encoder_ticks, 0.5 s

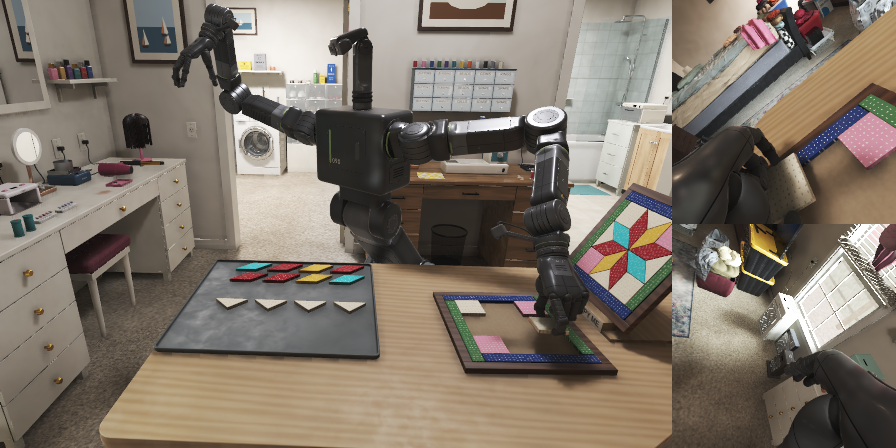R joints 133 69 -68 96 95 -115 29, 341 -392 475, 0 0 -100, 100 0 0, 96, tips 15 -12 123, 21 106 124, 4 106 125, -13 107 122, -28 104 102. L joints 63 114 -92 98 61 -22 50, 273 700 48, 9 7 -99, -78 -61 -12, 34, tips 15 -13 110, 15 -79 111, 7 -45 64, -10 -42 58, -22 -41 52. Torso joints 293. Base. Camera 1059 851 514, -69 -63 -35, -67 74 1
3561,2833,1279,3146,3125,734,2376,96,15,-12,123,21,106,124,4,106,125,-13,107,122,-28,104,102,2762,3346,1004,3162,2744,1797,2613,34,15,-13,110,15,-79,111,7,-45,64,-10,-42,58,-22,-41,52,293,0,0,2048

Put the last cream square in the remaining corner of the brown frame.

3560,2834,1278,3147,3125,735,2376,96,15,-12,123,21,106,124,4,106,125,-13,107,122,-28,104,102,2792,3326,943,3106,2702,1823,2664,19,15,-17,110,16,-76,111,7,-45,64,-10,-42,58,-21,-41,52,293,0,0,2048
